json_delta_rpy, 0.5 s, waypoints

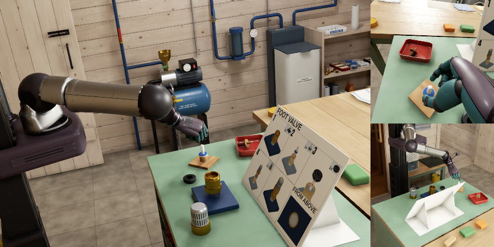R 562 112 113, 28 38 -88, 81 -58 0, 21, tips 15 22 124, 15 72 126, 7 44 74, -10 40 66, -21 39 60. Camera -14 -1262 805, 33 86 -39, 91 -40 -12

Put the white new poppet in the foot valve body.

{"arm": {"position": {"x": 10.9, "y": -7.8, "z": -40.8}, "rotation": {"roll": 0.0, "pitch": 0.0, "yaw": 0.4}, "grip": 0.12, "thumb": {"thumb_x": -0.1, "thumb_y": 3.1, "thumb_z": -0.5}, "index": {"index_x": 0.0, "index_y": -5.3, "index_z": -0.8}, "middle": {"middle_x": 0.0, "middle_y": 0.2, "middle_z": -0.2}, "ring": {"ring_x": 0.0, "ring_y": 0.1, "ring_z": 0.0}, "little": {"little_x": 0.2, "little_y": -0.1, "little_z": 0.1}}}
